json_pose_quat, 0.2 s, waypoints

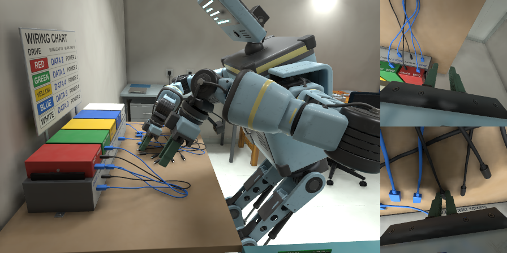R 544 -81 816, 48 12 -87, -22 98 1, 11. L 451 391 1003, 49 1 -87, 0 100 1, 28. Base. Camera 458 948 1288, -11 -93 -34, -99 10 5
{"right": {"position": [0.544, -0.081, 0.816], "rotation": [0.252, -0.104, 0.962, 0.033], "gripper": 0.011}, "left": {"position": [0.451, 0.391, 1.003], "rotation": [0.254, 0.002, 0.967, 0.003], "gripper": 0.028}, "base": [0.000, 0.000, 0.000]}

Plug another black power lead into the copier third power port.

{"right": {"position": [0.537, -0.082, 0.826], "rotation": [0.254, -0.103, 0.961, 0.030], "gripper": 0.000}}
